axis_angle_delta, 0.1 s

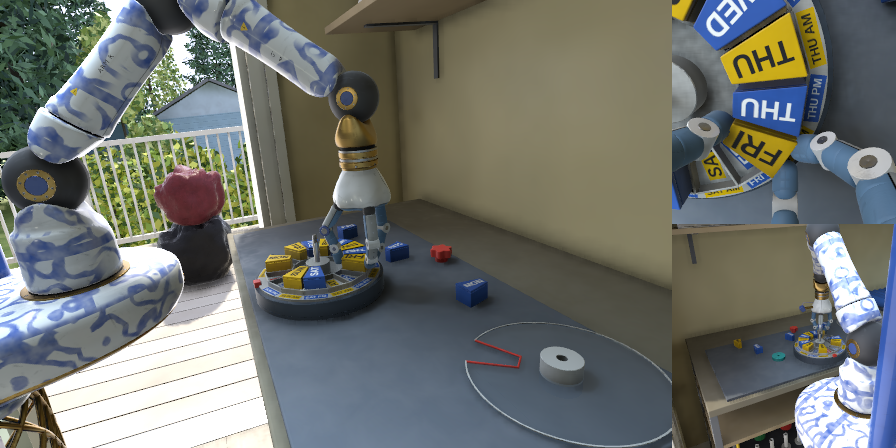R 439 -308 74, 0 1 -100, 55 -83 -1, 32, tips 0 -46 147, 10 7 146, -11 7 146. Base. Camera 44 -768 318, 57 77 -29, 78 -62 -10

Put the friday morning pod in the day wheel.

position: 0.0 0.0 0.0; gripper: 2.5; thumb: 0.0 0.0 -0.1; index: 0.1 -0.1 -0.2; middle: -0.1 -0.1 -0.2
